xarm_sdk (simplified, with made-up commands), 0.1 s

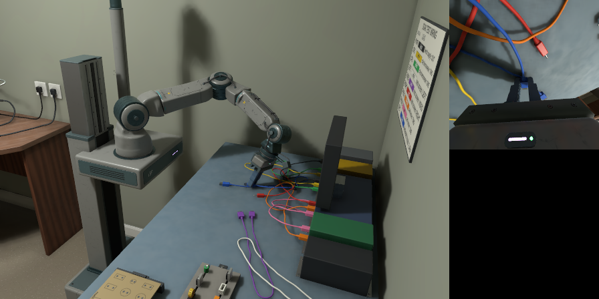R 541 67 20, -35 -15 -92, -25 -94 25, 15. Base. Camera 838 -1073 710, -31 85 -43, 93 36 3
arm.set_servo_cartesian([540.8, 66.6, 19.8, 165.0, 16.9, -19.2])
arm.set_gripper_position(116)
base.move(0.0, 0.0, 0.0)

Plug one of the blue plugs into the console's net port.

arm.set_servo_cartesian([540.8, 66.7, 20.7, 165.0, 16.9, -19.1])
arm.set_gripper_position(0)
base.move(0.1, 0.0, 0.0)
